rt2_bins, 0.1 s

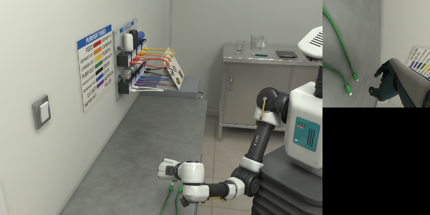R 409 -343 907, -63 -49 -60, 63 -78 -2, 17, tips 15 25 125, 15 69 125, 6 44 74, -9 40 66, -21 39 60. Base. Camera 1094 481 1668, -56 -73 -40, -79 61 0

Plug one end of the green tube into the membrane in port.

0 128 129 120 128 128 128 211 128 128 128 128 128 128 128 128 128 128 128 128 128 128 128 128 128 128
